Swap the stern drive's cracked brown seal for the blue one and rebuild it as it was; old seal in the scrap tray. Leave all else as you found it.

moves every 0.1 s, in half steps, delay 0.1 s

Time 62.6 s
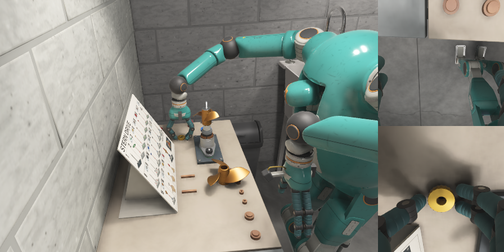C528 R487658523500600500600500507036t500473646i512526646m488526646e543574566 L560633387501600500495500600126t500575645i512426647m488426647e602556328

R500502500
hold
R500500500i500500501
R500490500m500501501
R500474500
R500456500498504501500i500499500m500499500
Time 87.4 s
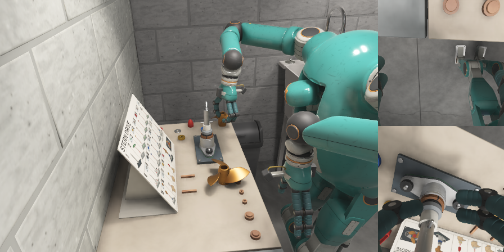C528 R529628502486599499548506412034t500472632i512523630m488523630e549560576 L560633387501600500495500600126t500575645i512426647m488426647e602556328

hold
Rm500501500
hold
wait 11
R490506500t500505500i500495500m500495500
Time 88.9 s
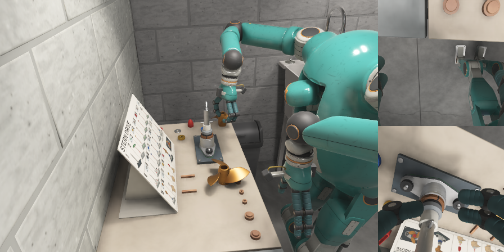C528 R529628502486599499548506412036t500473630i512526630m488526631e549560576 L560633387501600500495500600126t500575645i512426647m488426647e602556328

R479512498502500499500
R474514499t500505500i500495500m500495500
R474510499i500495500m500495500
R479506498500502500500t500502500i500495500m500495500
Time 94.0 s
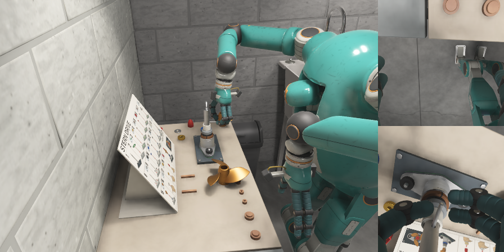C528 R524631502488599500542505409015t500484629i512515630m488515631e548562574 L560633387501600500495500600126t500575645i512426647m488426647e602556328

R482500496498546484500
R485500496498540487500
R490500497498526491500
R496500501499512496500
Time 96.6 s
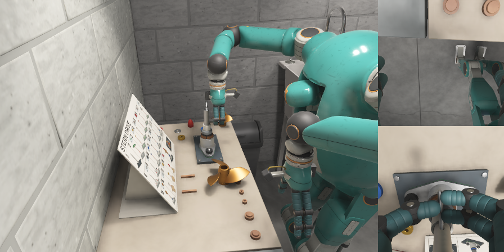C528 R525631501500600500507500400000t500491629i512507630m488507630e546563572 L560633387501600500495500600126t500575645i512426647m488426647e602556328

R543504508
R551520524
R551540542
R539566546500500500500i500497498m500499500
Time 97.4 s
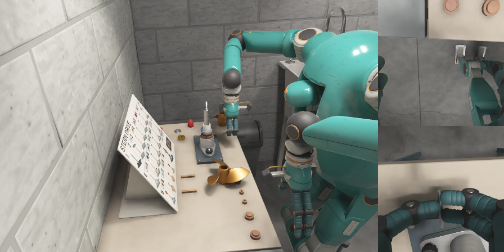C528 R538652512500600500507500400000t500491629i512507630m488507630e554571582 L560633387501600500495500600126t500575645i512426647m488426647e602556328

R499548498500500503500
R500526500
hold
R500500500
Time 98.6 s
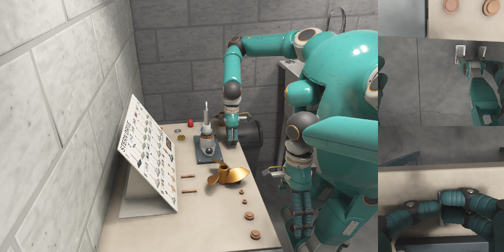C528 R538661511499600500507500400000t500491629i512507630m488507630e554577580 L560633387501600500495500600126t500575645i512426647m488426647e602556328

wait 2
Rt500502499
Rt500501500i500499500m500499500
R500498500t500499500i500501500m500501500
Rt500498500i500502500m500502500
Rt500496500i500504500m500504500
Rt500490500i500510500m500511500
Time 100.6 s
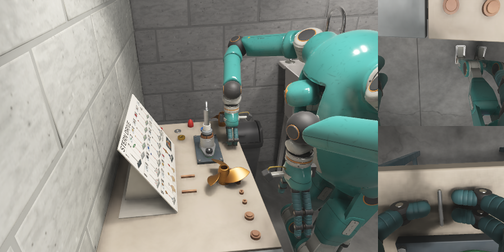C528 R538660511499600500507500400022t500480629i512519631m488519631e554577580 L560633387501600500495500600126t500575645i512426647m488426647e602556328

R500454500
R500448500
R500448500
R501454502
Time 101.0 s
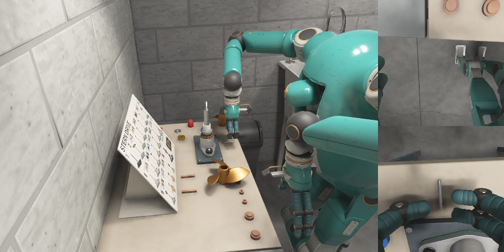C528 R538652511499600500507500400022t500480629i512519631m488519631e554571582 L560633387501600500495500600126t500575645i512426647m488426647e602556328

R502462499
R500476500
hold
hold
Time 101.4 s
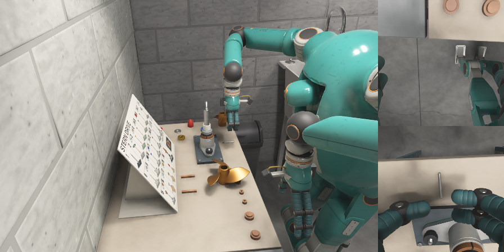C528 R538643511499600500507500400022t500480629i512519631m488519631e555567583 L560633387501600500495500600126t500575645i512426647m488426647e602556328

hold
Rt500499502i500501501m500501501
Rt500490510i500510509m500510509
Rt500471518i500529517m500530517
Rt500455515i500545515m500545515
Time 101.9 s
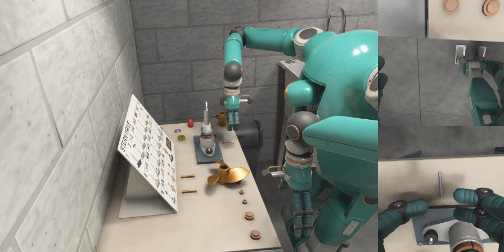C528 R538643512499600500507500400027t500477632i512521633m488521633e555567583 L560633387501600500495500600126t500575645i512426647m488426647e602556328

Rt500461507i500540507m500540507
Rt500476500
Rt500487498i500513498m500513498
Rt500493498
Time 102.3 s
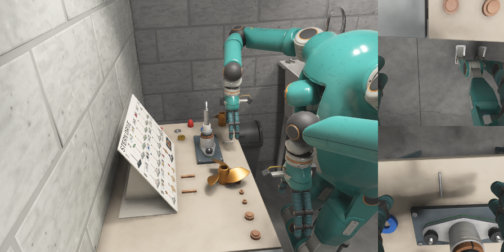C528 R538643512499600500507500400121t500430647i512568648m488569648e555567583 L560633387501600500495500600126t500575645i512426647m488426647e602556328

Ri500504499
R497496500500496500500t500506499i500494499m500494499
R490484503498486504500t500512500i500489500m500489500
R481472504497476510500t500511500i500489500m500489500
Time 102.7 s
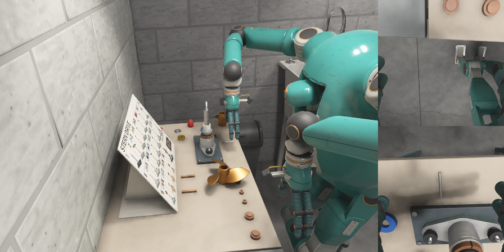C528 R538642512499600500509500400123t500429646i512569647m488569647e555566583 L560633387501600500495500600126t500575645i512426647m488426647e602556328

R475462506495468514500t500509500i500489500m500489500
R470456507494462515500t500507499i500489499m500489499
R469454508494460515500t500506499i500489499m500489499
R469458506494460515500t500506500i500489500m500489500
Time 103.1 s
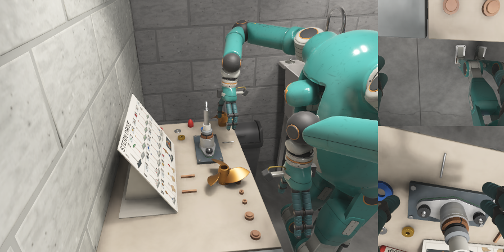C528 R532634513490599494534497406096t500442646i512555647m488555647e559561586 L560633387501600500495500600126t500575645i512426647m488426647e602556328

R468462501494462515500t500506500i500487500m500487500
R468468497494462515500t500507500i500487500m500487500
R466476488491460514500t500508500i500495500m500495500
R467484480491462512500t500509500i500495500m500495500e502492503
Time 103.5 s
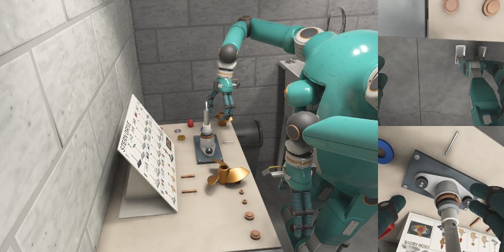C528 R525626512483597485559498419074t500449646i512540646m488540646e563557589 L560633387501600500495500600126t500575645i512426647m488426647e602556328

R470492477493468510500t500509500
R480496480493476508500t500509500
R490498490t500501500i500496500m500496500
R498500497t500501500i500499500m500499500
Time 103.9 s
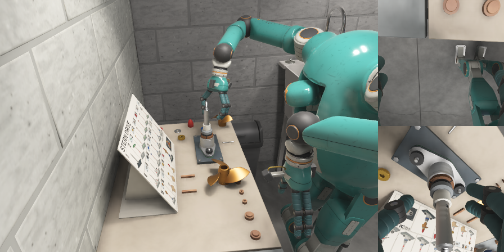C528 R520625508481595476574498433062t500459646i512538647m488538646e563557589 L560633387501600500495500600126t500575645i512426647m488426647e602556328

Rt500502500i500499500m500499500
Rt500507500i500497500m500497500
Rt500502500i500501500m500501500
hold
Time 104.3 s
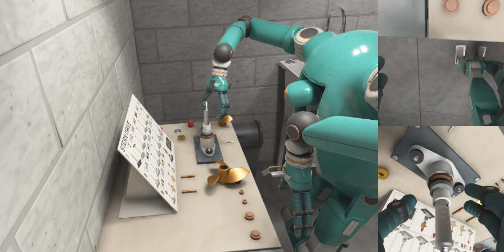C528 R520624508481595475575498434055t500463646i512535647m488535647e563557589 L560633387501600500495500600126t500575645i512426647m488426647e602556328

Rt500499500
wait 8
R493502490t500505500i500495500m500495500
R483506480
R475510474t500505500i500495500m500495500
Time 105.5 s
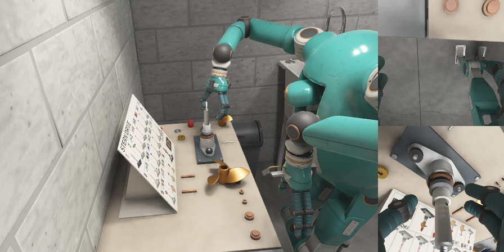C528 R519625507481595475575498434056t500463646i512536647m488536646e562557588 L560633387501600500495500600126t500575645i512426647m488426647e602556328

R475512474t500505500i500495500m500495500
R481520482t500505500i500495500m500495500
R490528490t500501500i500499500m500499500
R496530495t500505499i500496500m500496500
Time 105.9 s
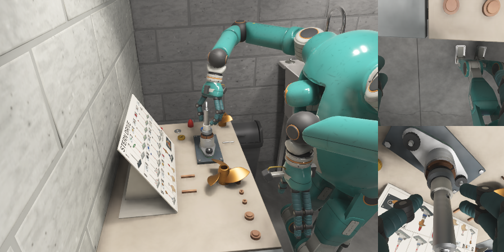C528 R514628502481595475575498434042t500470646i512529647m488529647e556561584 L560633387501600500495500600126t500575645i512426647m488426647e602556328

R499524498500500500500t500502500i500498500m500498500
R500512500t500505499i500496499m500496499
R500504500t500499500i500499500m500499500
Rt500499500
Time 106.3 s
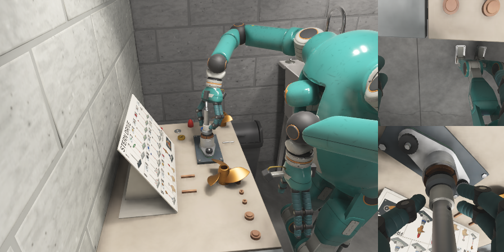C528 R514633501481595475575498434036t500473645i512526646m488526646e555563583 L560633387501600500495500600126t500575645i512426647m488426647e602556328

hold
Rt500507501i500495501m500495501
hold
Rt500508500i500494500m500494500
Ri500494499m500494499
Rt500505499
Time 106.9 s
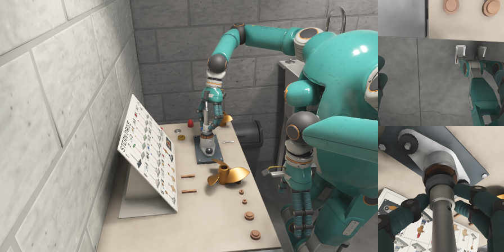C528 R514633501481595475575498434027t500478646i512522647m488522647e555563583 L560633387501600500495500600126t500575645i512426647m488426647e602556328

Rt500506498m500494499
Rt500507498i500497500m500493499
Rt500509497i500496500m500493499
Rt500510496i500495499m500492498
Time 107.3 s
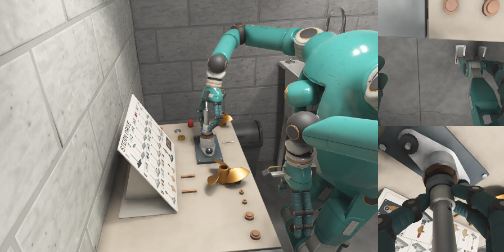C528 R514633501481595475575498434023t500480646i512519647m488521647e555563583 L560633387501600500495500600126t500575645i512426647m488426647e602556328

Ri500494499m500491497
Rt500511496i500494498
hold
hold
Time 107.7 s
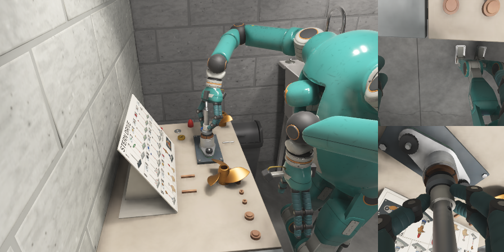C528 R514633501481595475575498434022t500480645i512518647m488520647e555563583 L560633387501600500495500600126t500575645i512426647m488426647e602556328

R500488500
R500474500
R502460499
R502452499
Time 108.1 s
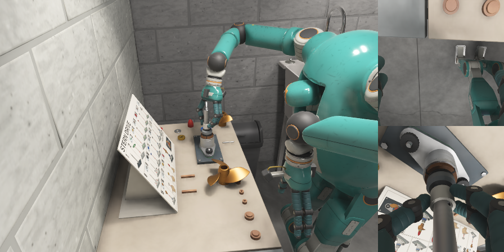C528 R514631501481595475575498434022t500480645i512518647m488520647e555562583 L560633387501600500495500600126t500575645i512426647m488426647e602556328

R502442499
R500432500
R502428499e507460500
R502426499
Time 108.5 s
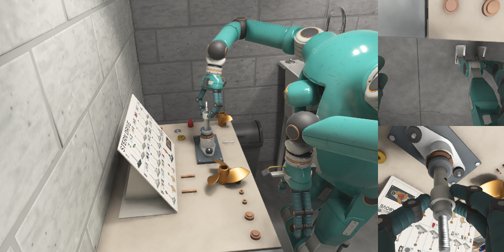C528 R514620501481595475575498434022t500480646i512518647m488520647e556557583 L560633387501600500495500600126t500575645i512426647m488426647e602556328

R502424499
R497430502
R474440505
R448456507
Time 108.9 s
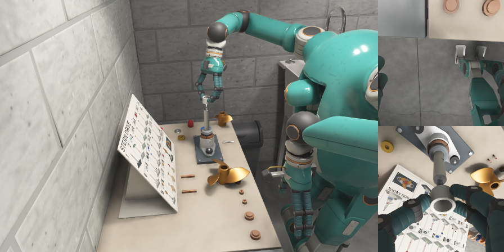C528 R514602501481595475575498434022t500480645i512518647m488520647e558549583 L560633387501600500495500600126t500575645i512426647m488426647e602556328

R419488508
R404518509
R416556511e468528474
R436582508e477536482
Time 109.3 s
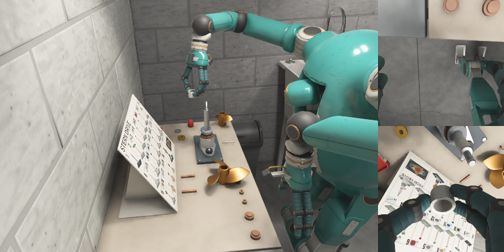C528 R498599503482595475575497434022t500480645i512518647m488520647e552551578 L560633387501600500495500600126t500575645i512426647m488426647e602556328

R459600506e484546489
R477604502e491548494
R488612501e492550496
R496614501
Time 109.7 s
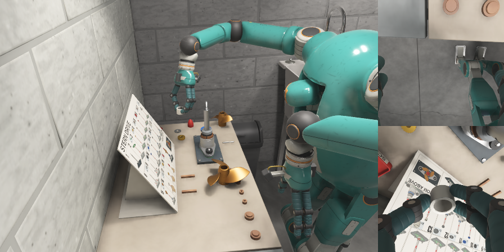C528 R489618504482595475575497434022t500480645i512518647m488520647e548559575 L560633387500600500495500600126t500575645i512426647m488426647e602556328

R500610500
R500604500
R500598500
R500580500
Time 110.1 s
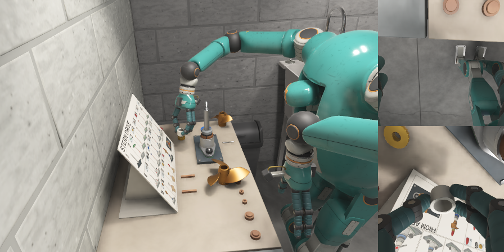C528 R488642504482595475575497434022t500480645i512518647m488520647e547571573 L560633387501600500495500600126t500575645i512426647m488426647e602556328

R500556500
R500536500
R498518501
R500506500
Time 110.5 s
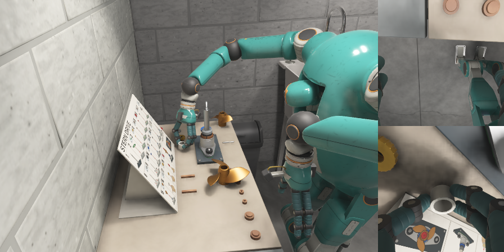C528 R488655504482595475575497434022t500480645i512518647m488520647e547578572 L560633387501600500495500600126t500575645i512426647m488426647e602556328

hold
hold
Rt500501500i500499500m500498500
R500498500t500501500i500499500m500499500
Rt500499500i500501500m500501500
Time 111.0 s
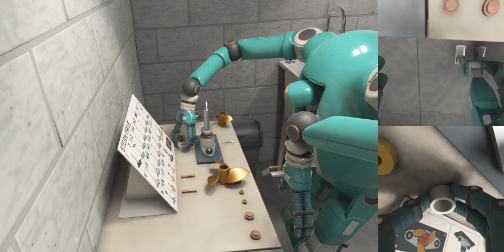C528 R488656504481595475575497434022t500480645i512518647m488520647e547579572 L560633387501600500495500600126t500575645i512426647m488426647e602556328

Rt500499500i500502500m500502500
Rt500497500i500503500m500503500
Rt500496500i500504500m500504500
Rt500489499i500512499m500510499
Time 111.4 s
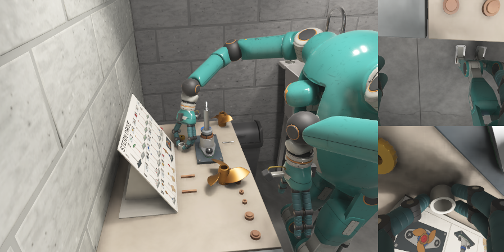C528 R488656504481595475575497434027t500478646i512521647m488523648e547579572 L560633387501600500495500600126t500575645i512426647m488426647e602556328

hold
hold
Rt500497500
hold
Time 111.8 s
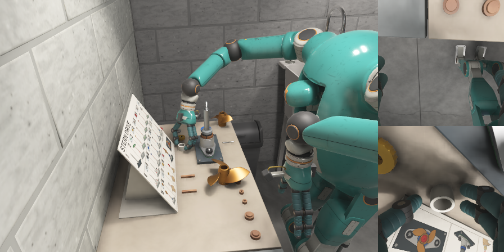C528 R488656504481595475575497434047t500468645i512531646m488532647e547579572 L560633387501600500495500600126t500575645i512426647m488426647e602556328

hold
R500496500
R500482500
R501464502e501474504
R505442506
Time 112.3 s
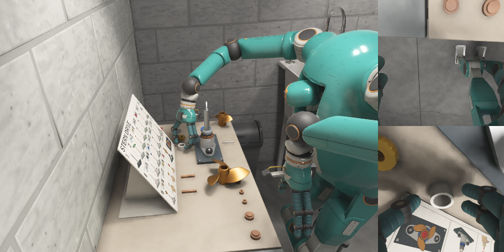C528 R488654504481595475575497434049t500467645i512532646m488533647e547578572 L560633387501600500495500600126t500575645i512426647m488426647e602556328

R508424517
R522428539
R534436562
R551452572
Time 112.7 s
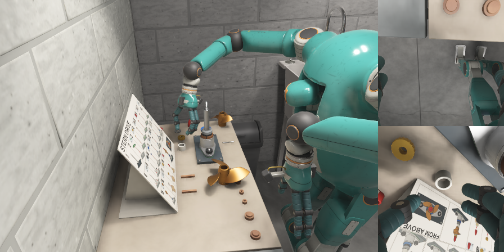C528 R491639510481595475575498434049t500467645i512532646m488533647e550569577 L560633387501600500495500600126t500575645i512426647m488426647e602556328

R564466569
R579482556
R589492536e568466547
R593496500e548472531
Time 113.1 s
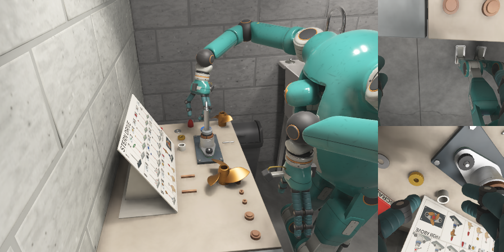C528 R506632523481595475575498434049t500467645i512532646m488533647e564562590 L560633387501600500495500600126t500575645i512426647m488426647e602556328

R585494466e522484513
R560496440
R530496430
R503500438
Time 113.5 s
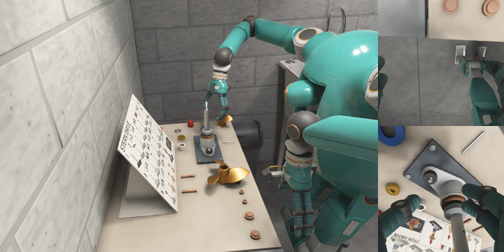C528 R521631517481595475575498434049t500467645i512532646m488533647e570558594 L560633387500600500495500600126t500575645i512426647m488426647e602556328

R483498458
R484498479
hold
hold
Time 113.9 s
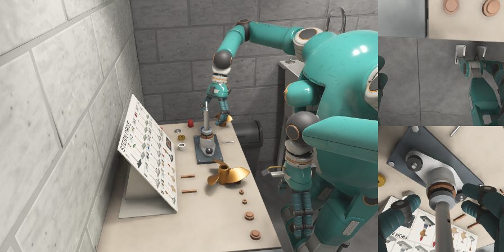C528 R520631508481595475575498434049t500467645i512532646m488533647e562561589 L560633387501600500495500600126t500575645i512426647m488426647e602556328

hold
R491504492
R483506480
R477508472
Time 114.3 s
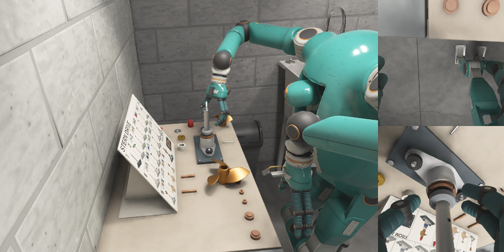C528 R519631507481595475575497434049t500467645i512532646m488533647e561562588 L560633387501600500495500600126t500575645i512426647m488426647e602556328

R475510474
R480518480
R489528488
R495530494
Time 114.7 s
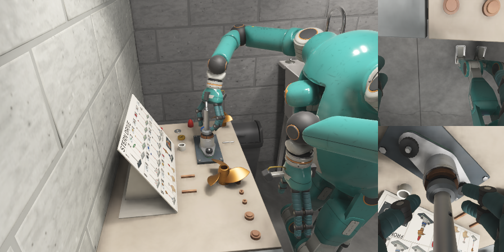C528 R514635502481595475575498434049t500467645i512532646m488533647e556565583 L560633387501600500495500600126t500575645i512426647m488426647e602556328

R499524498
hold
R500504500
hold
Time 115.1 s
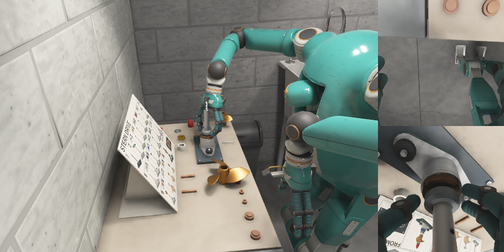C528 R514639501481595475575498434049t500467645i512532646m488533647e555568582 L560633387501600500495500600126t500575645i512426647m488426647e602556328

hold
Rt500504500i500496500m500496500
Rt500511500i500489500m500489500
Rt500504500i500497500m500497500
Rt500502500i500498500m500497500
Rt500503499i500498500m500497499
Rt500509498i500493499m500492498
Rt500514496i500490498m500489497
Rt500515495i500489497m500488497
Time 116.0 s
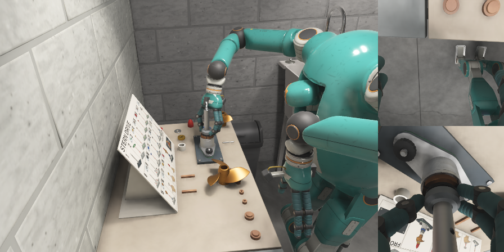C528 R514639501481595475575498434036t500473645i512526647m488527647e555568582 L560633387501600500495500600126t500575645i512426647m488426647e602556328

Rm500488497
Rt500514496
hold
hold
R500488500
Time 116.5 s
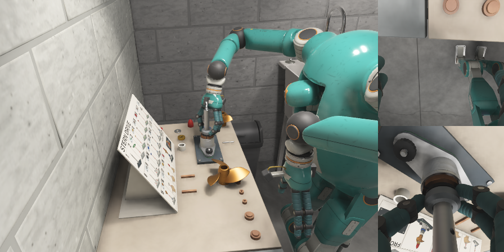C528 R514639501481595475575498434034t500474645i512525646m488526646e555568582 L560633387501600500495500600126t500575645i512426647m488426647e602556328

R500474500
R500460500
R503454500
R502450499
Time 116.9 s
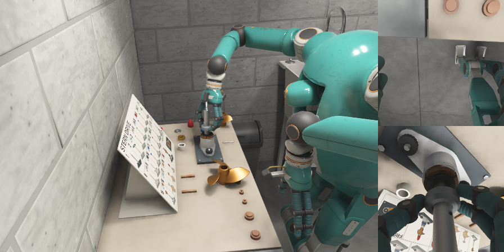C528 R514633501481595475575498434034t500474645i512525646m488526646e555565583 L560633387501600500495500600126t500575645i512426647m488426647e602556328

R500448500e504468502
R500440500e506464501
R501432502e506464501
R501430502e506466501
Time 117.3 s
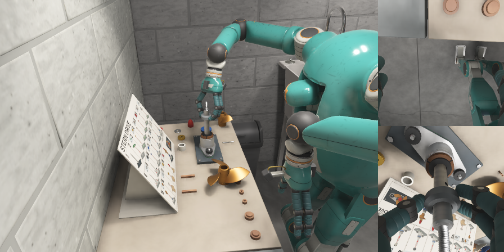C528 R514623501481595475575498434034t500474645i512525646m488526646e556559583 L560633387501600500495500600126t500575645i512426647m488426647e602556328

R502430499
R502424499
R498430504
R479442518
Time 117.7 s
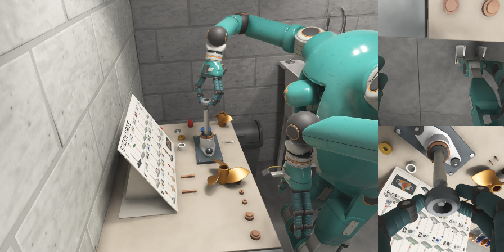C528 R514606501481595475575498434034t500474645i512525646m488526646e557552583 L560633387501600500495500600126t500575645i512426647m488426647e602556328

R459456536
R440480553
R426502565
R422522569
